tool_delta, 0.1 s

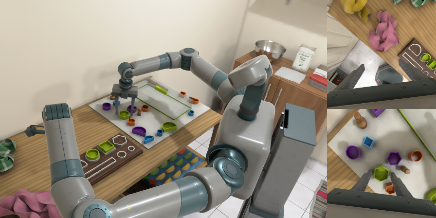R -106 987 1327, 0 100 0, 100 0 -2, 70. L -239 797 679, 1 100 0, -13 0 99, 128. Base. Camera 1023, 6 58 81, 99 -11 0

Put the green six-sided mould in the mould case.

R500500500500500499460 L500500500 B500500500
